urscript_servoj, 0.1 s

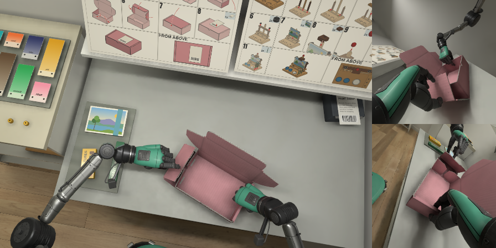R joints 61 41 -56 93 84 -71 -40, 515 -104 847, 0 -5 -100, 19 98 -5, 0, tips 15 38 122, 16 56 123, 7 45 63, -10 43 56, -22 41 51. L joints 36 53 -30 91 127 -57 -74, 525 170 903, 18 -58 -80, -24 76 -60, 28, tips 15 -17 124, 16 -77 125, 6 -44 73, -10 -40 65, -22 -39 59. Torso joints 226. Base. Camera 369 44 2018, 27 12 -95, 40 -92 0
servoj([1.0657, 0.7235, -0.9727, 1.6236, 1.4695, -1.2377, -0.7016]) # right
rq_move(255) # right
set_thumb([0.015, 0.038, 0.122]) # right
set_index([0.016, 0.056, 0.123]) # right
set_middle([0.007, 0.045, 0.063]) # right
set_ring([-0.010, 0.043, 0.056]) # right
set_little([-0.022, 0.041, 0.051]) # right
servoj([0.6331, 0.9317, -0.5269, 1.5951, 2.2081, -0.9910, -1.2994]) # left
rq_move(180) # left
set_thumb([0.015, -0.017, 0.124]) # left
set_index([0.016, -0.077, 0.125]) # left
set_middle([0.006, -0.044, 0.073]) # left
set_ring([-0.010, -0.040, 0.065]) # left
set_little([-0.022, -0.039, 0.059]) # left
set_torso([0.226])
set_base([0.000, 0.000, 0.0000])

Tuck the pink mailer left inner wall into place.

servoj([1.0562, 0.7185, -0.9801, 1.6073, 1.4668, -1.2324, -0.7132]) # right
set_thumb([0.020, 0.070, 0.105]) # right
set_index([0.023, 0.024, 0.105]) # right
set_middle([0.006, 0.045, 0.063]) # right
set_ring([-0.010, 0.043, 0.057]) # right
servoj([0.7019, 0.7996, -0.5216, 1.3975, 2.2673, -1.1489, -1.4263]) # left
rq_move(175) # left
set_thumb([0.015, -0.016, 0.125]) # left
set_index([0.015, -0.078, 0.125]) # left
set_middle([0.006, -0.044, 0.075]) # left
set_ring([-0.010, -0.040, 0.066]) # left
set_little([-0.021, -0.039, 0.060]) # left
set_base([0.000, 0.000, 0.0003])
